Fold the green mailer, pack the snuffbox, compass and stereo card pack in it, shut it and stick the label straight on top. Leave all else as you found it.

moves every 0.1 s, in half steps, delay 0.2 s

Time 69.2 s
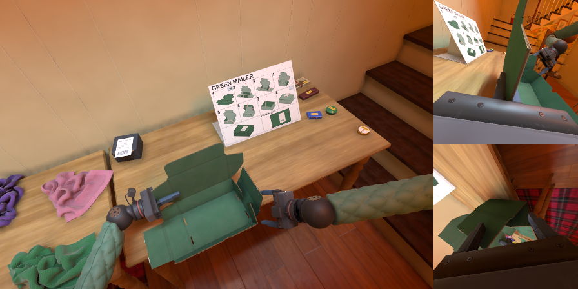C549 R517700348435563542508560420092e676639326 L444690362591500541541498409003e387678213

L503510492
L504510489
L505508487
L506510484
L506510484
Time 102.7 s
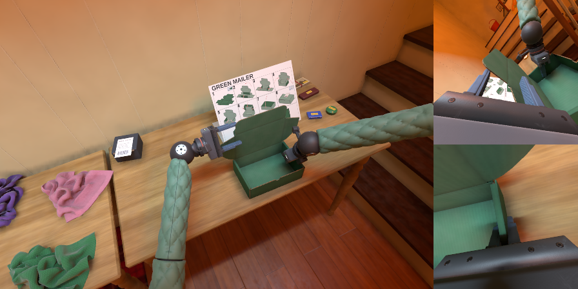C549 R555718412483590539593501538009e667604350 L503661403593500537511595471064e443693260

L502506486581500530500
L502508486581500530492
L503510488582500531500
L502512490580500532495
L499512494582500531500
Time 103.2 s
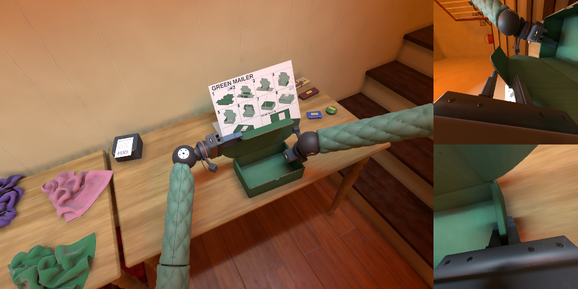C549 R556718412484590540593501537009e666604350 L505663399593500537484590541033e447696257

L498512496580500532500
L499510498564500526497
L501508497545500517500
L498500496510500502500
L497492497476500491507
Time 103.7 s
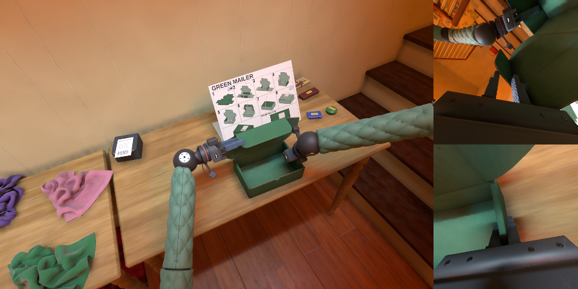C549 R556718412484590540593500537009e666604350 L505667398593500537466537586027e449697255

L492488497447500480500
L489484496429500473512
L482484493423500471500
L471484489423502471504
L440486479434502475500
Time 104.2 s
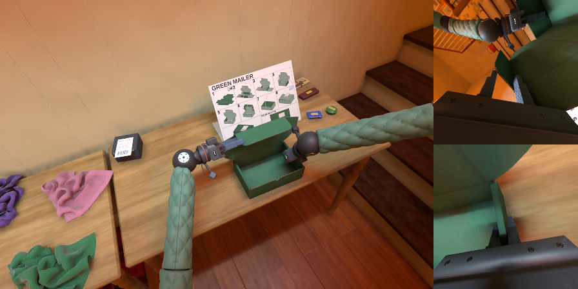C549 R556718412484590540593500538009e666604350 L503664398593500537476578558039e447696255

R498502501 L414486468446500478503
L414490468460500485500e444492481
R498500501 L437492476474500490500
L466494487487500495500
L489496494495500498500
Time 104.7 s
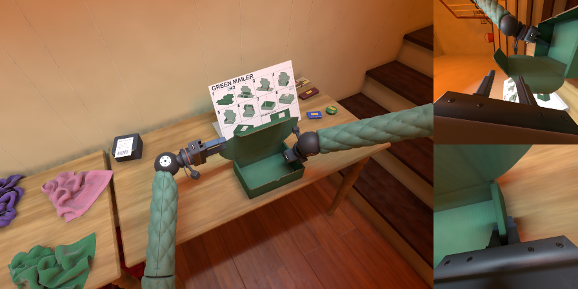C549 R555717412483590540592500538009e667604350 L485662392593500537493598517046e434695249

hold
hold
hold
R497502499
L498498495 B501499500
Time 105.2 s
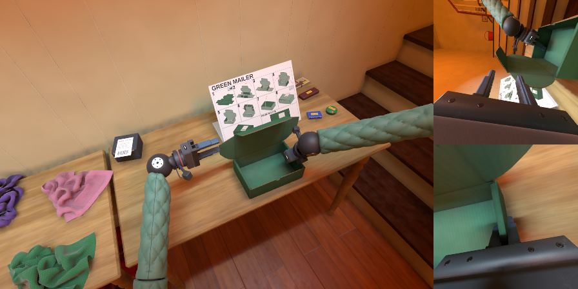C549 R556717412483590540592501538009e667604350 L484662391593500537494599515046e433695249

R497502497 L498498495
R496502495 L496498495 B501498500
R494502496 L495496494 B501497500
R492502492 L495496489 B502496500
R492502492 L495496489 B503496500
R491502491 L493498490 B503496500
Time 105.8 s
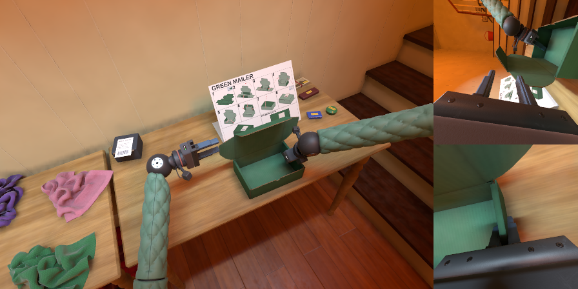C549 R555717412483590540592501538009e667604351 L483662391593500537494599515046e434696249

R491502491 L491498489 B503495500
R491502489 L491498484 B503495500
R491502489 L491498484 B504494500
R490502487 L491498484 B505493500
R490502487 L492496486 B505493500
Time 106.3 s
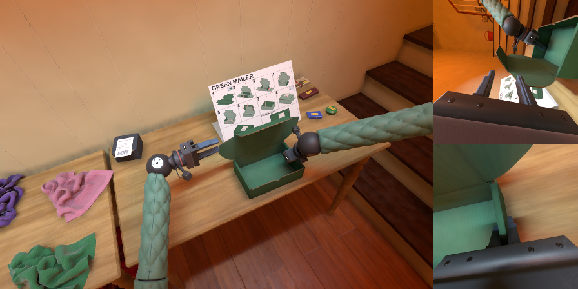C549 R555717412483590540592500538009e669605354 L483662391593501537493599515046e434696249

R487502486 L491496484 B505493500
R486502484 L487496482 B505492500
R486502484 L487498480 B505491500
R486502484 L488498479 B505491500
R487502482 L488498479 B506491500
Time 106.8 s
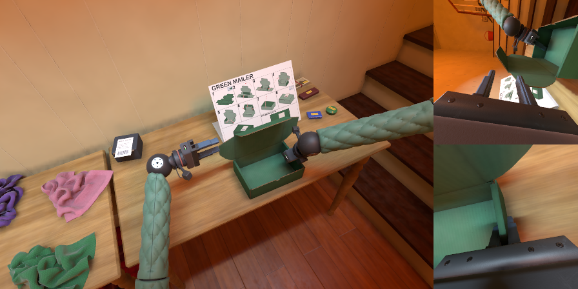C549 R555717412483590540592500539009e671606358 L483662391593500537494599515046e435697249

R487502480 L486498478 B507490500
R484502479 L484498479 B507489500
R484504479 L484498479 B507489501
R484502479 L485496476 B507489500
R481502478 L483496472 B507489500
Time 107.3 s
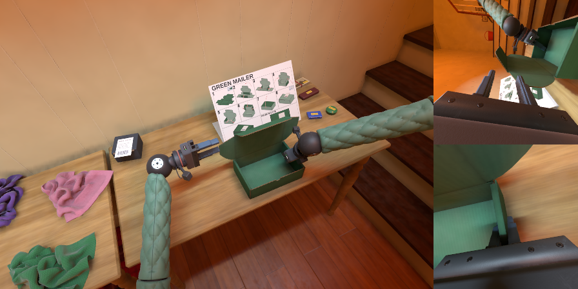C549 R556717412483590540592501538009e673607364 L484662391593501537493599515046e437698250

R480502476 L483498472 B508488500
R482502475 L484498474 B508487500
R480502476 L482498475 B508487500
R482504475e482512508 L483498472 B508487501
R480502474 L480498470 B509487500
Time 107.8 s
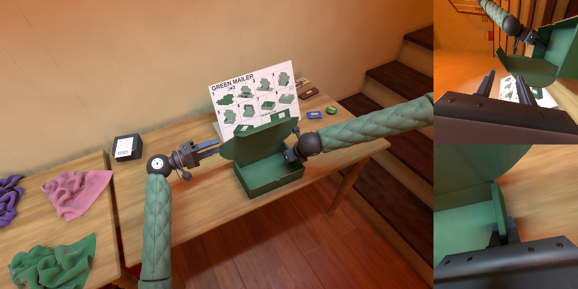C549 R556717412483590540592501538009e675609371 L484662391593500537493599515046e438699250

R480502474 L481498471 B509487500
R480502474 L482496473 B509487500
R479502472 L481496471 B509486501
R479502472 L482498469 B509485500
R478502470 L481498467 B509485500
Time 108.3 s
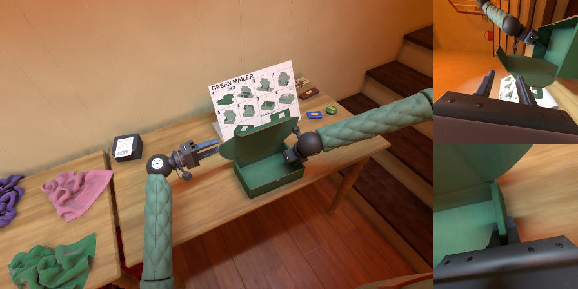C549 R556717412483590540592500539009e677611380 L483662391593500537493599515046e440699250

R479502472 L480496470 B510485500
R479504472 L480498470 B510486500
R478502470 L480500470 B510485500
R478502470 L480498470 B509485501
R478502470 L479496468 B510485501
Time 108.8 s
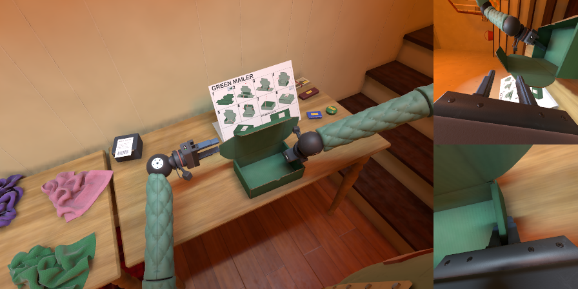C549 R556718412483590540592501539009e679614389 L484662391593501537493599515046e443700250

R478502470 L479498468 B510485500
R476502471 L479498468 B510485500
R476502471 L479498468 B510484500
R476502471 L480498470 B509485500
R479502472 L480498470 B509485500
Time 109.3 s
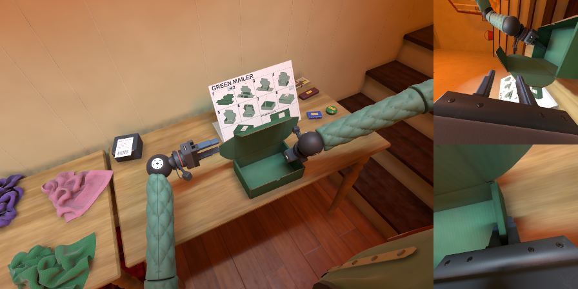C549 R555717412483590540592500539009e680617399 L483662391593501538493599515046e445699251

R478502470e475516509 L481496467 B510485501
R478502470 L482496469 B510485501
R476502471 L480498470 B510485500
R479502472 L481498471 B509486500
R479502472 L482498469 B509486500
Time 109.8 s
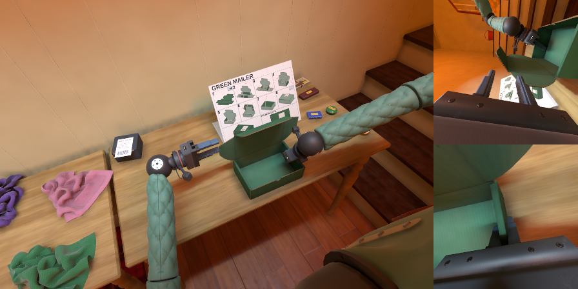C549 R555717412483590540592500539009e680620408 L483662391593500538493599515046e448699251

R479502472 L482498469 B509486500
R479502472 L482498469 B509485500
R482504473 L482498473 B509486500
R482502473 L483498472 B509486500
R482502473 L483498472 B509487500
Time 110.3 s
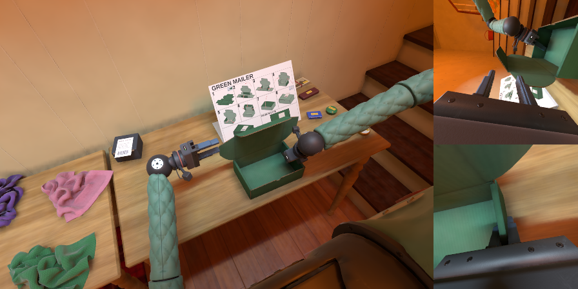C549 R555717412483590540592500539009e680624417 L484662391593500538493599515046e451698251

R482502475 L483498472 B509487501
R482502475 L484496474 B508487501
R480502476 L484498474 B508487500
R483502477 L487498475 B508488500
R484504479 L488498477 B507489500
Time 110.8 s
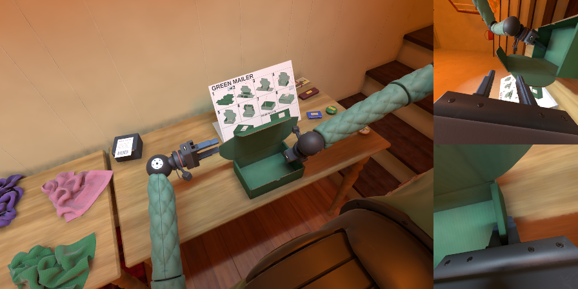C549 R555717412483590540592500539009e679627425 L483662391593500538493599515046e455697251

R484502479 L485498476 B507489500
R484502479 L487496475 B507489500
R487502480 L488496479 B507489500
R487502482 L489498481 B507490500
R487502482 L488498479 B506490500
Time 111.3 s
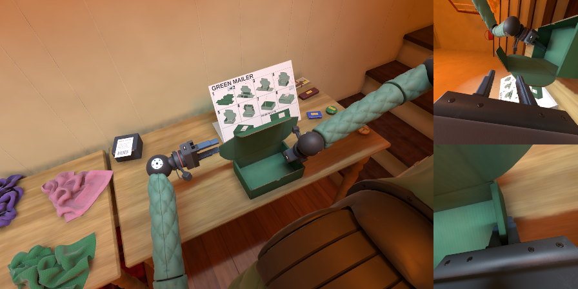C549 R555717412483590540592500539009e678631431 L483662391593500538493599515046e457696251

R486502484 L489498481 B506491500
R489502485 L492496482 B506491500
R489502485 L493498484 B505492501
R490502487 L493498484 B505492501
R490502487 L493498484 B505493500
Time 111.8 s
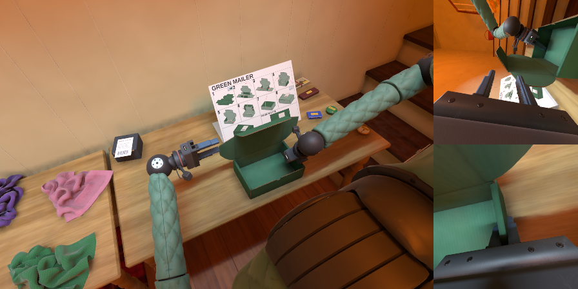C549 R556717413483590540592500539009e677634436 L483662391593500538493599515046e460695251

R491502489 L493498485 B504494500
R491502491 L494498487 B503494500
R491502491 L494496487 B503494500
R493502490 L496496491 B504495500
R494502492 L497498493 B503496500
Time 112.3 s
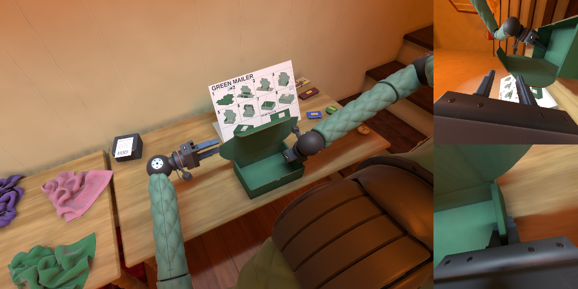C549 R555717412483590540592500539009e676636439 L483662391593500538494599515046e462694251

R495502494 L497498493 B502496500
R496502495 L499496492 B502496500
R498502495 L500496491 B502497500
hold
R499502498 L500498496 B501499500
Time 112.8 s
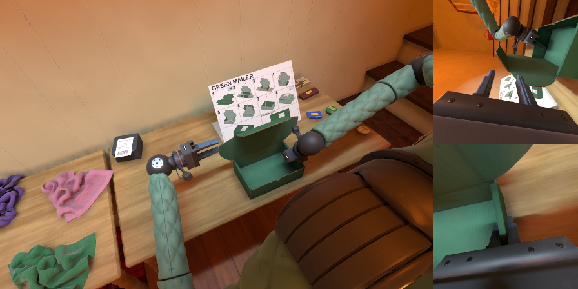C549 R555717412482590540592500539009e675637442 L484662391593500538493599515046e463694252

hold
hold
hold
hold
R502498499500500500500
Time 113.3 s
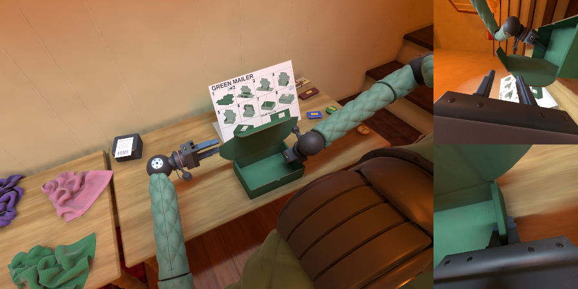C549 R555717412482590540592500540009e675637442 L483662391593500538494599515046e463694252

hold
hold
hold
R502496499501500502522
hold
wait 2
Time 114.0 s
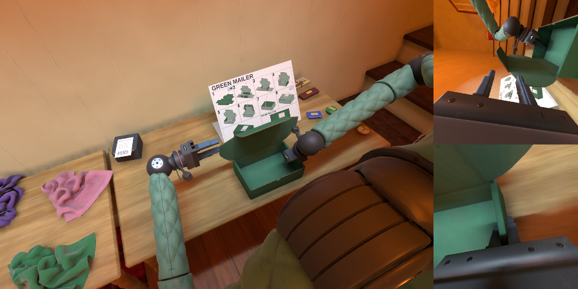C549 R555717412482590540592500540009e675637442 L483662391593500538494599515046e463694252

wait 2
R502498499
R504486494
R507470486
R512448477
R516428467
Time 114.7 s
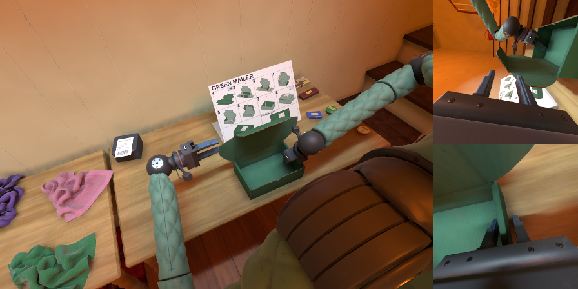C549 R556715412482590540592500540031e676636442 L483662391593500538494599515046e463694252

R519424465498508501500
R520428467495518504500
R522442479490538511500
R526458489484560518500
R531470495481574522500
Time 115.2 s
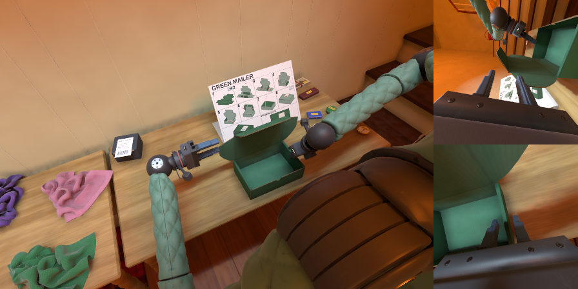C549 R560698404484590539595504531031e678634442 L483662391593500538494599515046e463694252

R531472497479582522500
R530472498478584525500e539528470
R527472497478584525500
R533474501479580522500
R540476506481572522500
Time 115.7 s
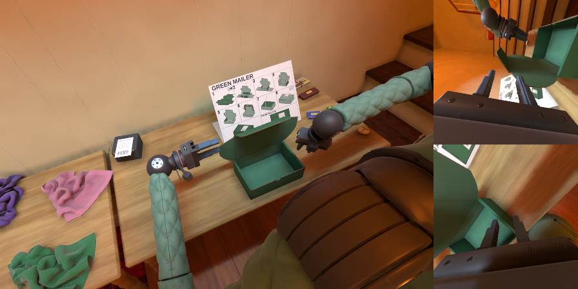C549 R567690403490595531588523459031e689642434 L484662391593500538494599515046e463694252

R561480528483556516500
R582486551486534513500
R592492573487522510500
R589498583487518510500
R584500590489518509500
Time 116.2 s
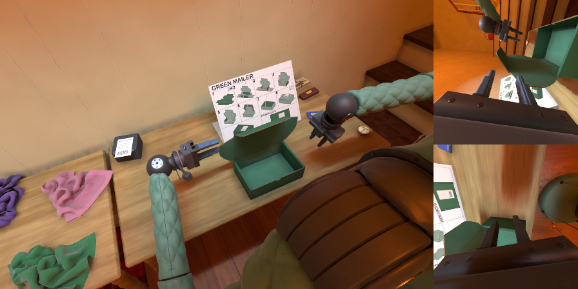C549 R582685411488597520553523418031e715635423 L483662391593500538494599515046e463694252

R580502591491518509500
R582502591488518508500
R583500588488518508500
R581500589489520509500
R578500588489518509503
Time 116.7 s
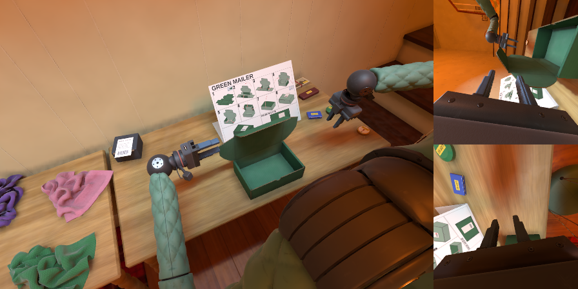C549 R605686436483598511536516408031e740616411 L484662391593500538493599515046e463694252

R566504589489518509500e525464482
R544510590490518507526e504486500
R511518589490518507500e478518521
R482526591488520508526e457542537
R457536585488518508500e441556548
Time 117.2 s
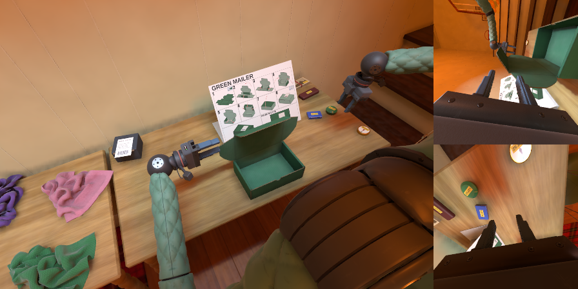C549 R621688461477597504519508402057e745609407 L484662391593501538493599515046e463693252

R445542577492516508500
R447554554495512504500
R457566530497508503500
R469562509
R479550498
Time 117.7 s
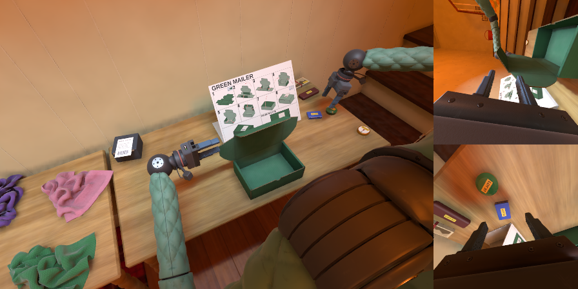C549 R610700480471596499504500400081e731623417 L484662391593501538493599515046e463694252

R489528496
R495510498
hold
R499496498
hold
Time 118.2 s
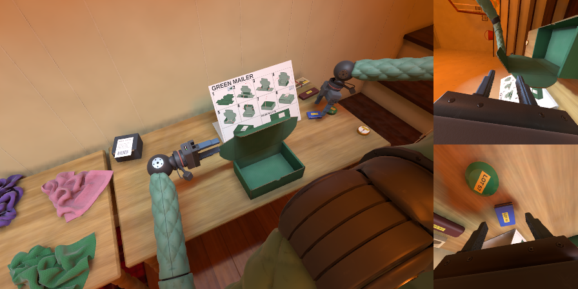C549 R606710481470595499503500400081e727627418 L484662391593501538493599515046e463694252

hold
hold
R501494497
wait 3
R495514498500504500497
R490530498500506500500
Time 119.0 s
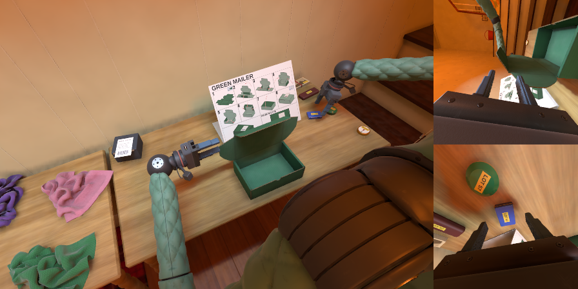C549 R606710481470595499503500400081e728627418 L484662391593500538493599515046e463694252

R488536497
R488532497500502500494
R490524498
R495516498
R497504497
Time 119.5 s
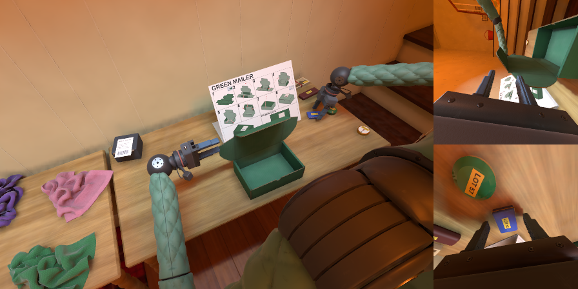C549 R604719481470595499500500400072e724632418 L484662391593500538493599515046e463694252

hold
hold
R499498498500500500467
hold
hold
hold
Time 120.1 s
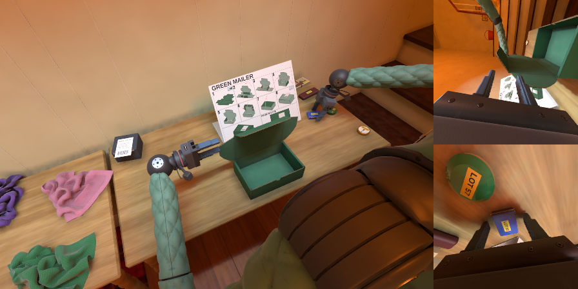C549 R603720481470595500500500400066e724633418 L484662391593500538493599515046e463694252

hold
hold
R499496498502500499493
R499496498502500499504
R499498498
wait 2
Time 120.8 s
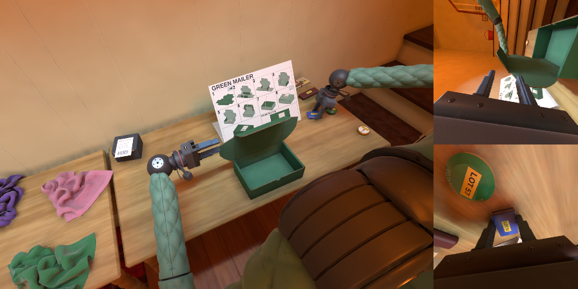C549 R603720481470595500500500400044e724633418 L484662391593500538493599515046e463694252

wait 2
R499484498
R501468497
R502440495e506474508
R508420492
R512406488
R515406480498502501500
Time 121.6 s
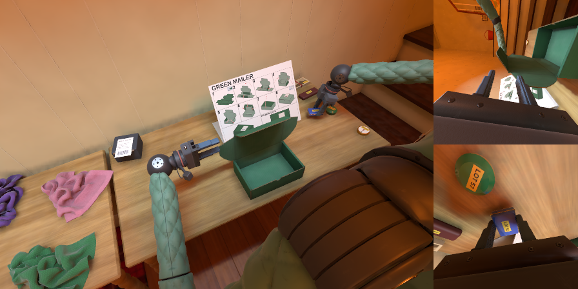C549 R604709481471596501500501400044e727627418 L484662391593500538493599515046e463693252

R530418469498510501500
R547434453500516500500
R563450435500524500500
R564464421500528500500
R543476415500530500500
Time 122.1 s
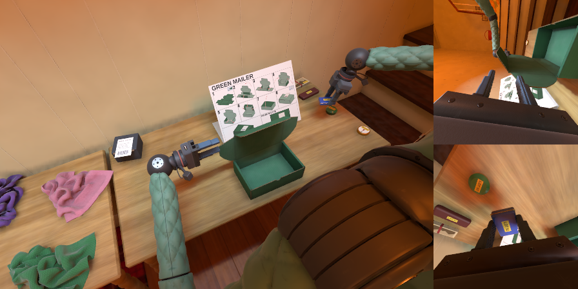C549 R614690471471595504488500401044e741614410 L484662391593500538493599515046e463694252

R514480413498532501500
R473486414497532499500
R441492412497532499500
R422494412500532500500e459550531
R415494413500532500500
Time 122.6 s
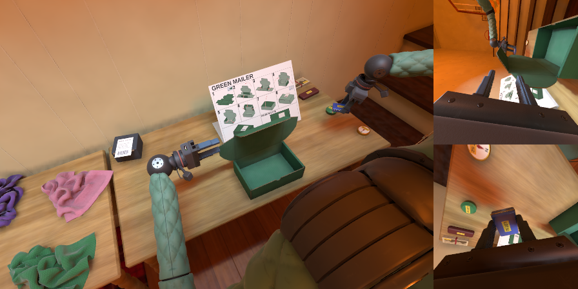C549 R614686448473596511460500408044e747611404 L484662391593500538493599515046e463694252

R411492408500532500500
R414494409500532500500
R413494412500532500500
R411496413500532500500
R407496419500532500500e378602541
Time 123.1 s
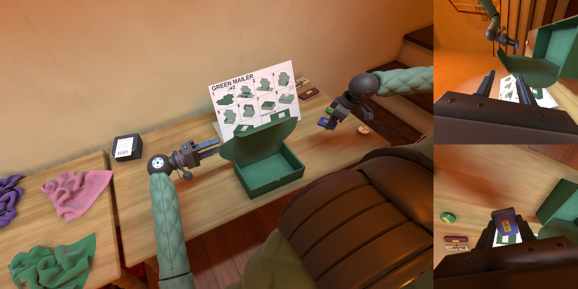C549 R592685425478596519435500424044e730631414 L484662391593500538493599515046e463693252

R403496425500532500500
R396498433500532500500
R394502438500532500500
R396506448500530500500e346584509
R404512457500528500500e360570501
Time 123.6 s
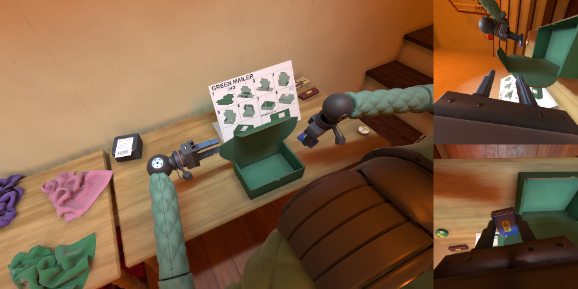C549 R565685406485596525415500447044e693659421 L484662391593500538493599515046e463694252

R426530476501520502500e405550492
R452552495501512502500e451534484
R475568513e488520483
R488578523e508514483
R492582527e513510485
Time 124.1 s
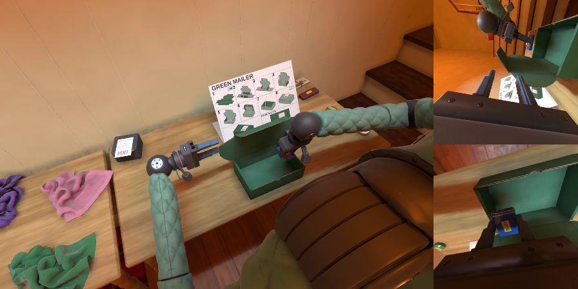C549 R547696401489596527408500462044e672672418 L483662391593500538494599515046e463694252

R490582526e509510485
R492566521e504508489
R496548515e501506493
R500532509e500504496
R501520506500502500514
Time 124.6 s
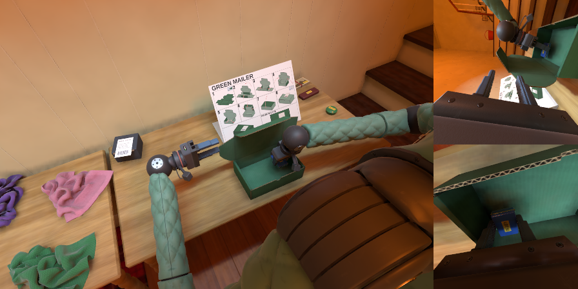C549 R545716407489596527408500461044e674674415 L483662391593500538494599515046e463694252

hold
hold
R502498499
R502498499
hold
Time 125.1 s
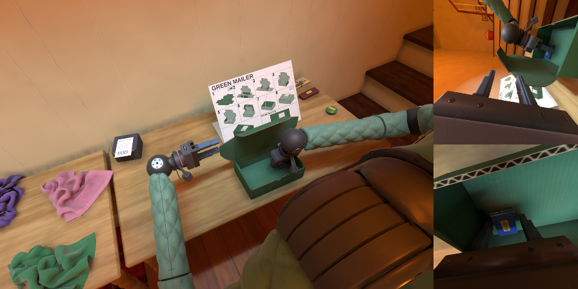C549 R544719408489596527408500462058e674675414 L483662391593500538494599515046e463694252

hold
hold
hold
R504498500
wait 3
R506476493
R509450485
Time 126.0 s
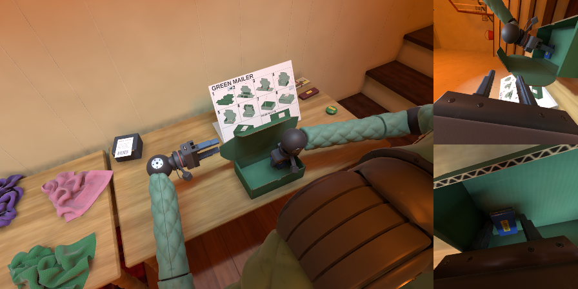C549 R545719408489596527408500462058e674675414 L483662391593500538494599515046e463694252

R512420477e492486517
R514402472e488482523
R522396475e493480523
R537408484500502500500e508480518
R568430505500506500500e549470511
